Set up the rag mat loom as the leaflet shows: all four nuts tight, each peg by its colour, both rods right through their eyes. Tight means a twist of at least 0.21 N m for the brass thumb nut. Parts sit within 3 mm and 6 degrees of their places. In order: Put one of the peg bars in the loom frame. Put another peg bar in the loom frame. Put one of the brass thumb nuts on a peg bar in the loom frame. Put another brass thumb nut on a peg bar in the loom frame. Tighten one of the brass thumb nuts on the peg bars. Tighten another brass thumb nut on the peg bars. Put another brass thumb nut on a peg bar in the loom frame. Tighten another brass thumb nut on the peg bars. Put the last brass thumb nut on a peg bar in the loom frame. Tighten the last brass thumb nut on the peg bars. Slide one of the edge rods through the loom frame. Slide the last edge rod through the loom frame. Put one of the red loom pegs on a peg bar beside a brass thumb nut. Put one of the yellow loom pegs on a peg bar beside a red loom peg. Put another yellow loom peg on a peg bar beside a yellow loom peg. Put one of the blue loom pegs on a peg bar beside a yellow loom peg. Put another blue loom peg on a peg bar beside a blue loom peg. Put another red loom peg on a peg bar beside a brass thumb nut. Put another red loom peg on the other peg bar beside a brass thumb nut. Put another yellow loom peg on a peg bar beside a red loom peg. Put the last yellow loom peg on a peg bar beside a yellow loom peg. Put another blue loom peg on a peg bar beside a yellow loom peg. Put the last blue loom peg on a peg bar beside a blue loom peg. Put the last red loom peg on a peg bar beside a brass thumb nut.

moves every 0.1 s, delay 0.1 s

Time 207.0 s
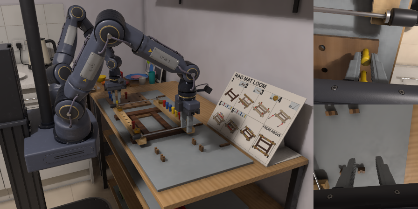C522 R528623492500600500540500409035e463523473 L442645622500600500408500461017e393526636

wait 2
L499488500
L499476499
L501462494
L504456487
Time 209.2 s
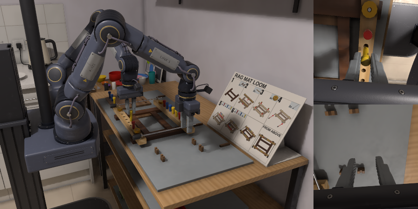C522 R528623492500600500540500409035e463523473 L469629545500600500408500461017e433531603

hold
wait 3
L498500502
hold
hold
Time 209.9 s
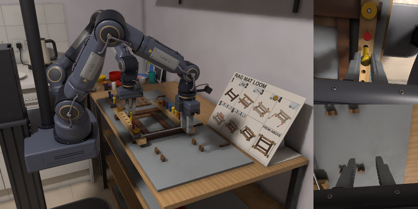C522 R528623492500600500540500409035e463523473 L469629546500600500408500461017e433531603

hold
L498503502
L497508503
L498511503
L499511502
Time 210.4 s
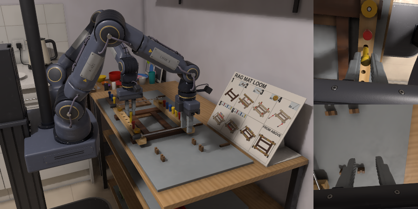C522 R528623492500600500540500409035e463523473 L468632547500600500408500461017e434532603

L498511501
L498511501
L498512501
L498514502
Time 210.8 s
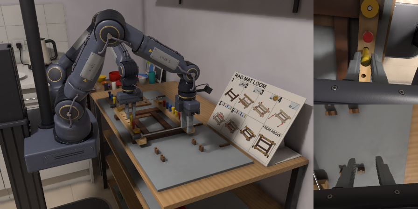C522 R528623492500600500540500409035e463523473 L469636547500600500408500461017e436533602

L498511502
hold
hold
hold
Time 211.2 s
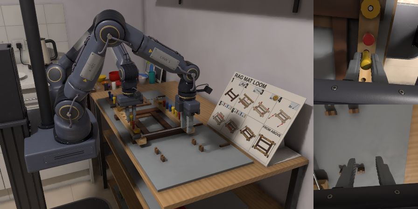C522 R528623492500600500540500409035e463523473 L469638547500600500408500461017e436534602

L498496501
L499490500
L500486498
L499487497
L499492499
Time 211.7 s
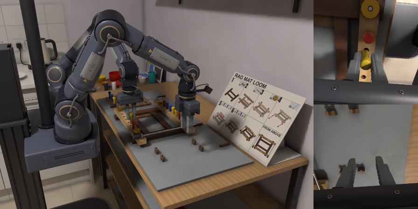C522 R528623492500600500540500409035e463523473 L469634546500600500408500461017e435532602

hold
hold
L499499500
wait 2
L499504501
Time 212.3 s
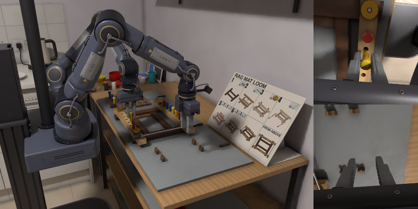C522 R528623492500600500540500409035e463523473 L469633546500600500408500461017e434532602

L499508501
L499509501
L499509501e506506502
L498509501
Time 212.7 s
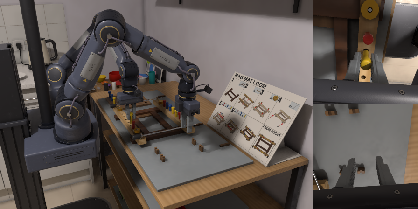C522 R528623492500600500540500409035e463523473 L469636546500600500408500461017e436534602

L498508501
L499505501
hold
hold
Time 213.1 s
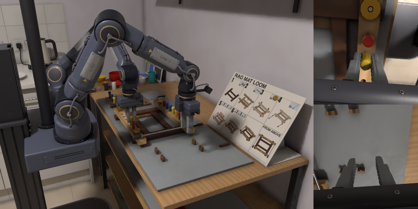C522 R528623492500600500540500409035e463523473 L469639546500600500408500461017e438535602

L499499500
L499500500
L499503500
L499506500
L499508500
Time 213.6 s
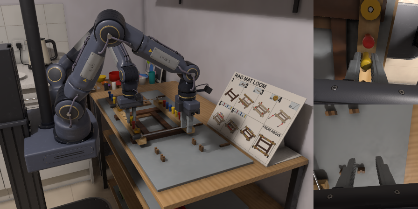C522 R528623492500600500540500409035e463523473 L469640546500600500408500461017e438535601

L499508501
L498507501
hold
hold
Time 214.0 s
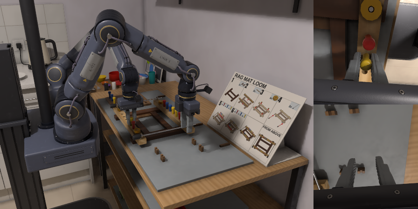C522 R528623492500600500540500409035e463523474 L469642546500600500408500461017e439536601

hold
L499502500500500500519
hold
L499502500
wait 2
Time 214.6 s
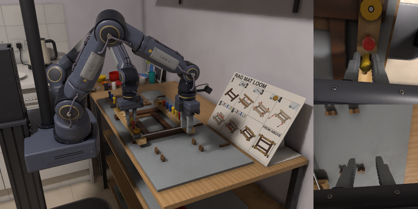C522 R528623492500600500540500409035e463523473 L469643546500600500408500461034e439536601

hold
L498497501
L499487501
L498477503
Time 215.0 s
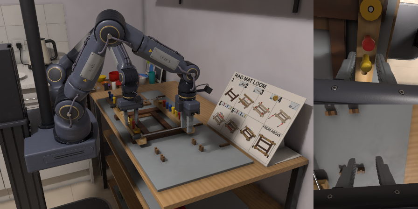C522 R528623492500600500540500409035e463523473 L469641546500600500408500461036e438535601

L492474517
L486477535
L481487550
L478498556
